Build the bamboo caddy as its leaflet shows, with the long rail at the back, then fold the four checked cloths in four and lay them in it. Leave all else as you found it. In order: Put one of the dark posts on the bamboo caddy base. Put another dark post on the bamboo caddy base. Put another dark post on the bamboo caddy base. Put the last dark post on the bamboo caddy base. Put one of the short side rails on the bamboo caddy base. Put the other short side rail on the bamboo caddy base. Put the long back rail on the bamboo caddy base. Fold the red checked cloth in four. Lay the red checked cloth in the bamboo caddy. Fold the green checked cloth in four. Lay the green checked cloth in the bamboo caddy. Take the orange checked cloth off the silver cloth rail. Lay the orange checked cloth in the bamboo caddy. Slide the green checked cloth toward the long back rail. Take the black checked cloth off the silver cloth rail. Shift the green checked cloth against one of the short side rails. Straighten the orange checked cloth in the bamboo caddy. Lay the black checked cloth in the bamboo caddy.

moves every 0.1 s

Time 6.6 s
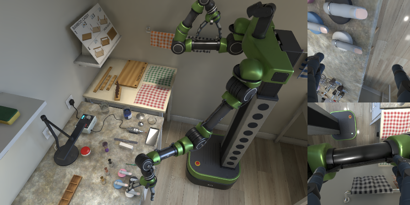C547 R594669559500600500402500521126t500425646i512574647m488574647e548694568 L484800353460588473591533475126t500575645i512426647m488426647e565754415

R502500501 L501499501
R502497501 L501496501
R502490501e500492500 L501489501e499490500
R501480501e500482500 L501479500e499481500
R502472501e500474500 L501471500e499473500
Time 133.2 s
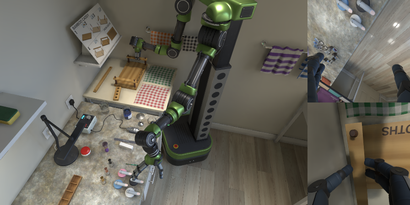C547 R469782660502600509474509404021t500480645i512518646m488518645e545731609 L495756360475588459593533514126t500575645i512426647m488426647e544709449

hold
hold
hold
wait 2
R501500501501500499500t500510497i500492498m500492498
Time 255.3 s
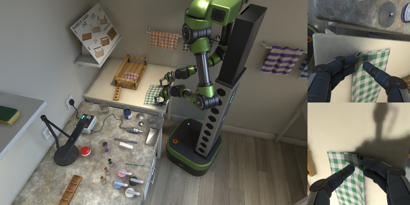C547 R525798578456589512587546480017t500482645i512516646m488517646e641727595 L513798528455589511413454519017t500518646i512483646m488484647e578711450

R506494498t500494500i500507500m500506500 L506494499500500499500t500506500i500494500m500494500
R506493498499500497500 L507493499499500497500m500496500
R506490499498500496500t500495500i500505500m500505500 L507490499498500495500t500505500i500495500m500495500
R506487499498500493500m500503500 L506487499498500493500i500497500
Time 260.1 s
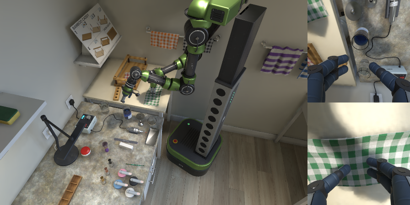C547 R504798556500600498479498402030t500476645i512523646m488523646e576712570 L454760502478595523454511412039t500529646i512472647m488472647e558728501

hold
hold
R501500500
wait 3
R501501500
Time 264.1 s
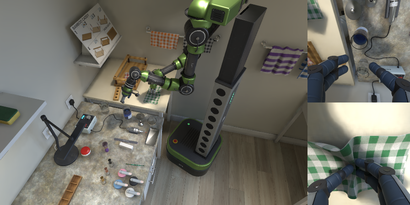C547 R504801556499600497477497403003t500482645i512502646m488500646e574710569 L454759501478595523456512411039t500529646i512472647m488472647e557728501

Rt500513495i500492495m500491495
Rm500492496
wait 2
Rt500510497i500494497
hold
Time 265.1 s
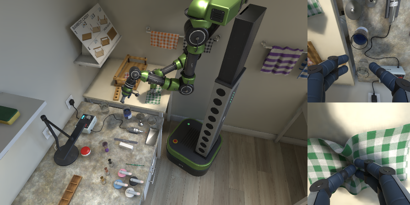C547 R504800556499600497477497403000t500486644i512500645m488499645e575711569 L454759501478595523456512411039t500529646i512472647m488472647e557728501

R502461502i500493497
R503454503496502504500
R503451504496503506500
R503462504496503506500
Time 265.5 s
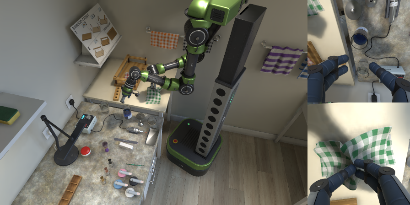C547 R504786557495600494475493403000t500486644i512500645m488499645e582716573 L454759501478595523456512411039t500529646i512472647m488472647e557728501

R502476503
hold
hold
hold
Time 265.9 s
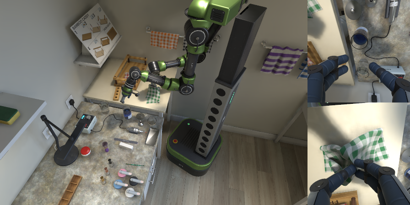C547 R504782557493599492474490404000t500486644i512500645m488499645e585717574 L454759501478595523456512411039t500529646i512472647m488472647e557728501

hold
R502499500
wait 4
R501503500
R501506500501499500500
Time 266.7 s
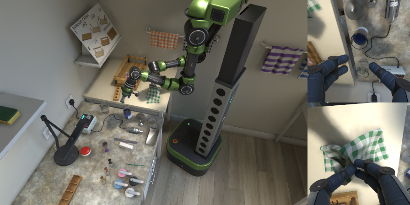C547 R504782557493599492474491404000t500486644i512500645m488499645e585718574 L454759501478595523456512411039t500529646i512472647m488472647e557728501

R501511499501499499500
R501515499502499499500
R500517498502499498500
R500519498
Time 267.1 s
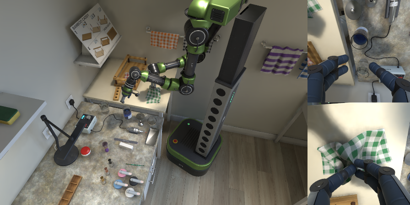C547 R504786557494600493475492403000t500486644i512500645m488499645e583717573 L454759501478595523456512411039t500529646i512472647m488472647e557728501

R500519498502499498500
R501520499502499498500
R500519499502499498500
R500519499502499498500
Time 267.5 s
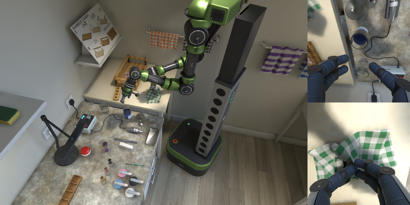C547 R504793556496600496476495403000t500486644i512500645m488499645e580714572 L454759501478595523456512411039t500529646i512472647m488472647e557728501

R501517499
R501515499501499499500
R502513500501499499500
R501509499501499499500
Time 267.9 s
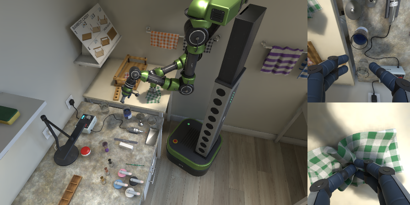C547 R504798556498600497477497403000t500486644i512500645m488499645e577712570 L454759501478595523456512411039t500529646i512472647m488472647e557728501

R501506500
hold
hold
hold
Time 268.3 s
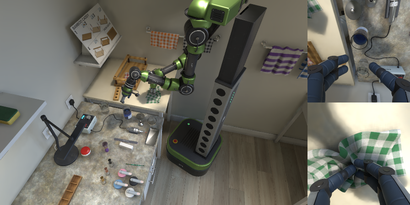C547 R504800556499600498478498403000t500486644i512500645m488499645e575711569 L454759501478595523456512411039t500529646i512472647m488472647e557728501

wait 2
Rt500507498i500498499m500498498
Rt500502500i500507500m500508500
Rt500499501i500513501m500514501
Rt500497502i500514502m500514502
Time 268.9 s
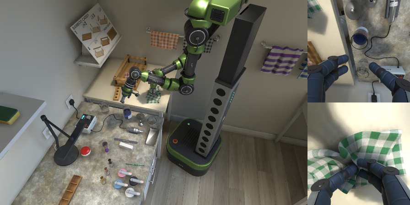C547 R504800556499600498478498403004t500487644i512508645m488508646e575711569 L454759501478595523456512411039t500529646i512472647m488472647e557728501

Ri500509502
Rt500496501i500506501m500506501
R502498500
R502497500t500497500i500504500m500504500
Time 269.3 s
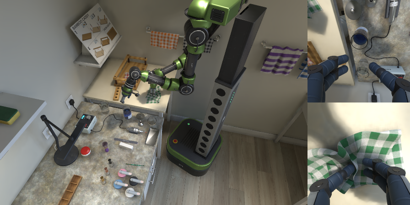C547 R504800556499600498478498403016t500483646i512516647m488516647e575711569 L454759501478595523456512411039t500529646i512472647m488472647e557728501

R502494500t500497500i500504500m500504500
R501492500t500497500
R501487500t500497500i500503500m500502500
R501483501 L502499501
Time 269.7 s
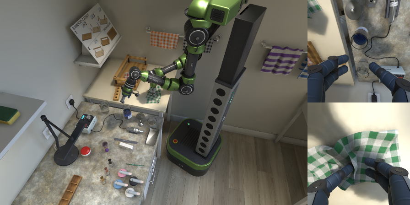C547 R504798556499600498478498403023t500480646i512519647m488519647e576712570 L454759501478595523456512411039t500529646i512472647m488472647e557728501

R502479502501496500500i500501500 L504499504499503501500
R501477505501492500500 L508500508498506501500t500499500i500501500m500501500
R501474508502487500500 L512500513496510500500
R502473511502483499500 L515501518494513500500
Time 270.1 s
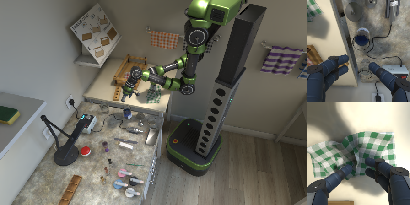C547 R504790557499600499486499401024t500479646i512520647m488519647e580714571 L456760503479595522450509414038t500528646i512473647m488473647e559728501

R502476514502480499500 L517501521493515500500i500501500
R502483516501478500500 L518502522493516500500t500499500m500502500
R501489517501477500500 L519502522493517500500i500501500
R501494518500477500500 L518501522493517500500t500499500
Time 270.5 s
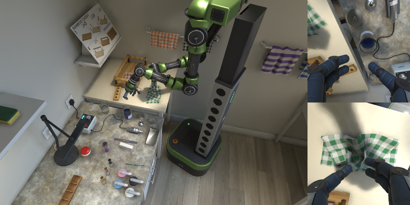C547 R504785562500600500509500400024t500479646i512520647m488519647e585718574 L461760510483597518436503423036t500527646i512474647m488474647e564728501

R500495518500477500500 L518501522493517500500t500499500i500502500
R500496518500477500500 L519502522493517499500i500501500m500501500
R501497518500478501500 L519502522493517499500t500499500i500502500
R500497518501478501500 L520503521493517499500t500499500i500501500m500501500
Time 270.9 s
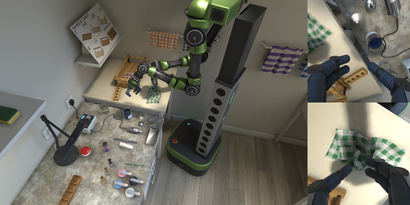C547 R504784567500600500530500405024t500479646i512520647m488519647e591721577 L465761515486598514425498434034t500526646i512475647m488475647e568728499

R501497518501478501500 L521505520494517499500t500495499i500503499m500504499
R500496517500477500500 L523507519494517499500t500499500i500501500m500501500
R501497517500477500500 L524509518495517499500t500499500i500501500m500501500
R500497517500477500500 L526510518495517499500i500499500
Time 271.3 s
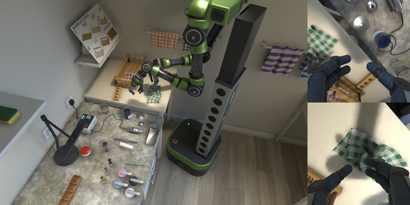C547 R503783572500600500552500415024t500479646i512520647m488519647e596723581 L472763521489599509414495449030t500524645i512477646m488477647e572727496

R501499517500478501500 L527511517495518498500i500501500m500501500
R500499516500478501500 L527512516495518498500i500500501
R501501514500478501500 L527513516496518498500t500496499i500503499m500503499
R500501513500477501500 L527513516496517498500t500498500i500502500m500501500
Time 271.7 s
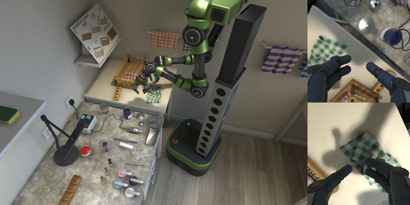C547 R503783578500600500573500432024t500479646i512520647m488519647e600724583 L481768527493600505405495469027t500522645i512478646m488479646e578726492

R500503512500477500500 L527515516496517498500t500497499i500503499m500503499
R500502513500477500500 L527518516496517497500t500500501i500501500m500501500
R500502512500478500500 L526524515496517497500t500498500i500502500m500502500
R500503513500478501500 L523529514497515497500t500501500i500499500m500499500
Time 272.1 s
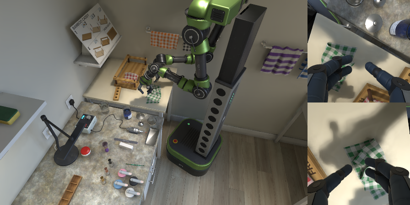C547 R503784581501600500586500449024t500479646i512520647m488519647e603725586 L488773531496600502401496485024t500521645i512479646m488480646e581725488

R499502511500479501500 L520531513498513498500t500501500i500500501m500500501
R500502511500481501500 L517531511499511498500t500501500
R500501508500485500500 L513526508500508498500i500501500
R501501507500488500500 L510520506500506498500
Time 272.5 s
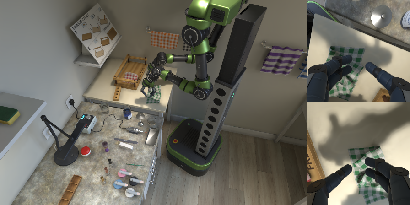C547 R503785585500600500595500470024t500479646i512520647m488519647e605726587 L494783535499600500400499498025t500522645i512480647m488480647e582724485

L506513504500504499500
L504507502
R501500501
hold
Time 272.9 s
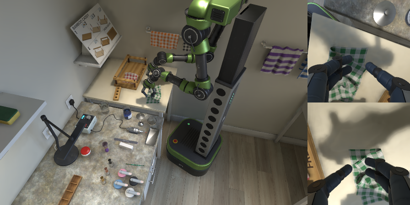C547 R503785585500600500597500474024t500479646i512520647m488519647e606726588 L495786536499600500400499501024t500522645i512480646m488480647e582724484

hold
R501505502t500501500i500499500 L501504500
R500511504500501500500m500499500 L500511500500499499500
R500519507500502499500t500504499i500496499m500496499 L500519500500499498500
R499525509500502498500t500501500i500499500m500499500 L500526500
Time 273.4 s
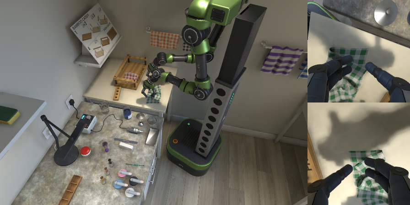C547 R502788586500600500596500473022t500480645i512519647m488518647e605726588 L495788536500600500400500500024t500522645i512480646m488480647e581724485

R500530508500502498500 L500529501500499498500
R500532506m500501500 L500530501
R501527504 L500526500
R501521502 L501520500
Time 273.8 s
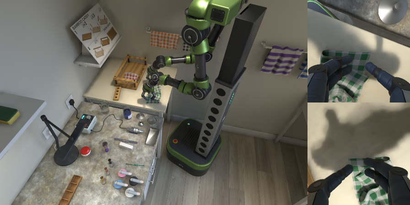C547 R502797589502600500596498472021t500481645i512518647m488518647e603725588 L494797536502600500400502500024t500522645i512480646m488480647e579725487

R501512501 L501512500
hold
hold
hold
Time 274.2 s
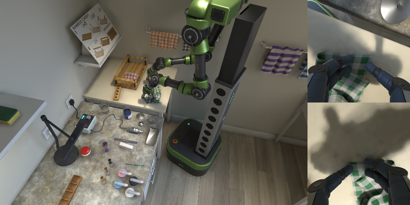C547 R502801589502600500596498472021t500481645i512518647m488518647e602725588 L494800536502600500400502500024t500522645i512480646m488480647e579725487

hold
R501500500
R501501500 L501500500
R501503500 L501501500
R501503500 L501502500
R501504500 L501502500
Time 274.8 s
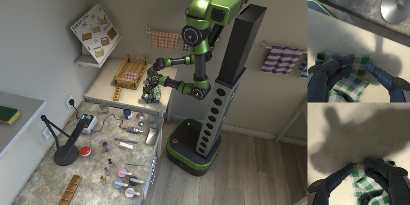C547 R502801589502600500596498472021t500481645i512518647m488518647e602725588 L494801536502600500400502500024t500522645i512480646m488480647e579725487

R501504500
R502505500 L501502499
R502504500 L501502499
R502503500 L501503500
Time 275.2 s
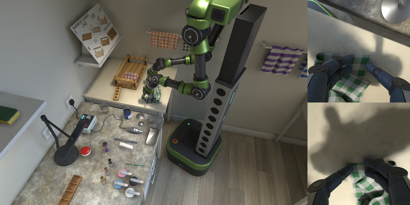C547 R502802589502600500596498472020t500481645i512518647m488518646e601725588 L494801536502600500400502500024t500521645i512480646m488480647e579725487

hold
Lm500500499
Lt500500501
hold
Rt500498501m500500501
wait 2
Rt500504500i500495500m500495500 Lt500495500i500505500m500504500
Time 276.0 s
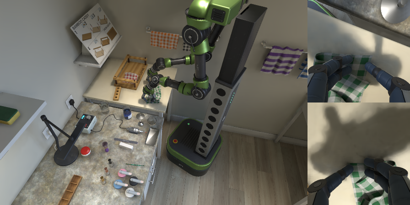C547 R502802589502600500596498472020t500481645i512518647m488518646e601725588 L494801536501600500400501500023t500521645i512480646m488480646e579725487

hold
Rt500505500i500495500m500495500 Li500505500
Rt500505500i500495500m500496500 L502502499t500496500i500505500m500504500
Ri500495500m500496500 Lt500496500i500505500m500504500
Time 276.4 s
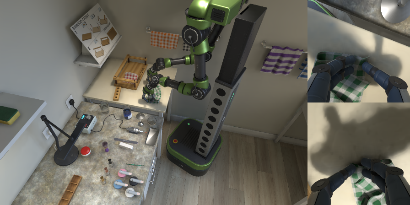C547 R502802589501600500596499472010t500486645i512513647m488512646e601725588 L494802536502600500400502500013t500515645i512485646m488484646e579725487

Rt500505500i500494500m500496500 Li500505500m500504500
Rt500505500i500494499m500496500 Lt500497501i500505500m500504500
Ri500494499m500496500 Lt500497501i500505500m500504500
Rt500504500i500495500m500496500 Lt500496500i500505500m500504500
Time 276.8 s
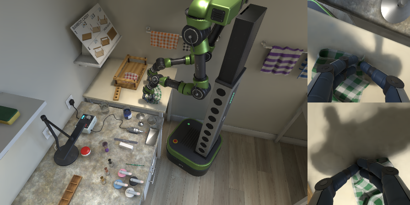C547 R502802589501600500596499472000t500491645i512505646m488507646e601725588 L494801536502600500400502500004t500511645i512491647m488489647e579725487

Rt500504500i500496500m500496500 Lt500495500i500506500m500505500
Rt500504500i500496500 Lt500499500i500506500m500505500
Rt500505500m500496500 Lt500501500i500502499m500505500
Rt500505500i500497500m500495500 Li500501499m500506500
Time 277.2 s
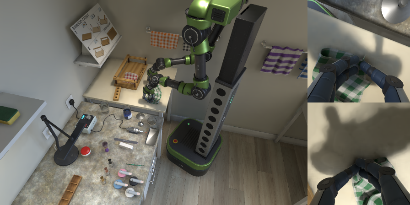C547 R502801589501600500596499472000t500493646i512503647m488506647e601725588 L494801536502600500400502500001t500511646i512492647m488493647e579725487

Ri500499500m500499500 Lm500506500
Rt500507497i500494498m500495498 Lt500499500m500506500
Rt500512494i500490496m500490496 Lt500496498i500504498m500503498
Rt500515492i500487494m500487495 Lt500490496i500508497m500505497
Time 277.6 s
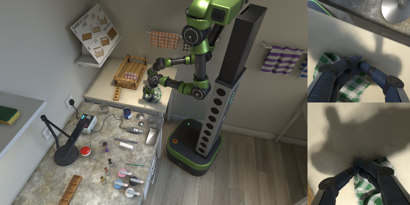C547 R502801589501600500596499472000t500494646i512502647m488506647e601725588 L494801536502600500400502500000t500511646i512493647m488497647e579725487

Lt500486494i500511495m500509495
Rm500488495
Li500510496
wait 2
R502500500 L501499499
R502496500 L500495499
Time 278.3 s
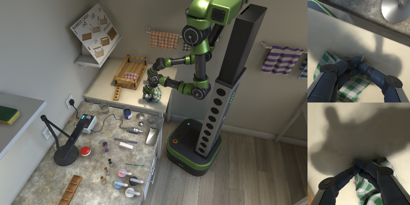C547 R502802589502600500596498472000t500495646i512500647m488506647e601725588 L494801536502600500400502500000t500507644i512495646m488497646e579725487

R501489500500501500500 L500489499500501500500
R500483500 L499484499500502501500
R500478500500501501500 L499480500
R501478500 L500478500500502502500
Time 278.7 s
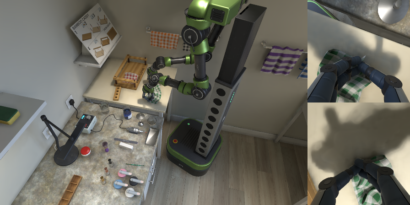C547 R502799589502600500596498471000t500495646i512500647m488506647e603725588 L494798536502600500400502501000t500507644i512496646m488497646e580725487

R501481500500500501500 L500481500
R500486500 L500486500
R500491500 L500491500500501500500
hold
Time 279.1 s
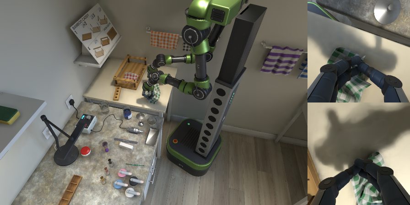C547 R502793589501600500596499471000t500495646i512500647m488506647e604726588 L493793536501600500400501502000t500507644i512496646m488497646e580725486

hold
hold
hold
R500493500500501501500 L499493500500500501500
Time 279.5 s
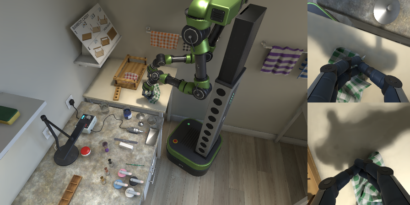C547 R502792589501600500596499471000t500495646i512500647m488506647e604726588 L493792536501600500400501503000t500507644i512496646m488497646e580725486

R498485500 L496485500500501501500
R495474499501502502500 L492475500500501502500
R494467499 L489467501500502502500
R493461499501502502500 L487462501500502502500
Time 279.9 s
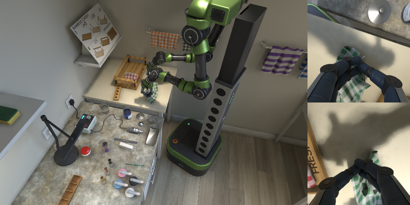C547 R500785589499600500595501469000t500495646i512500647m488506647e603725588 L491785536499600500400499504000t500507644i512496646m488497646e580725487

R493459499500502502500 L487460501500502502500
R493458499500502502500 L487459501501502502500
R493458499500502502500 L487458501
R493458499501502502500 L488458501501501503500
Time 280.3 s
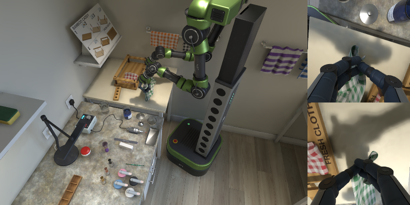C547 R497772589497600501594503467000t500495646i512500647m488506647e602725588 L486772537497600501400497506000t500507644i512496646m488497646e579725489

R493458499501501503500 L489458500500501503500
R493458499501501503500 L490458499500501503500
R492458499501501503500 L490458500500500503500
R492458499501500503500 L490458500501500503500
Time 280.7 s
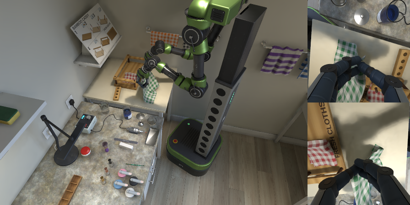C547 R495759588494600502594506466000t500495646i512500647m488506647e599724587 L483759537494600501400494506000t500507644i512496646m488497646e576726491

R493459499501500503500 L491458500501500503500
R494461499501500503500 L492460499501500503500
R494464499 L493464499500500503500
R496471499500500502500 L495471499
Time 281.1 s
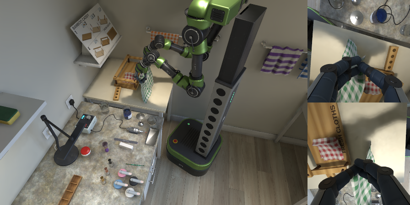C547 R492748588491600503594509466000t500495646i512500647m488506647e595723587 L480748537491600502401491506000t500507644i512496646m488497646e572727494

R497477499 L496477499500500502500
R499485500500500501500 L498485500
R500492500
hold
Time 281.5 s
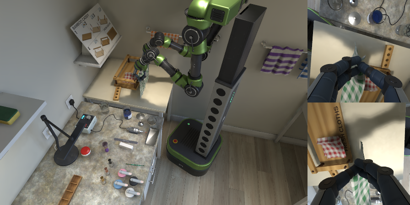C547 R491743588490599503594510466000t500495646i512500647m488506647e593722587 L478743536489599502401489506000t500507644i512496646m488497646e569727495

hold
hold
hold
hold
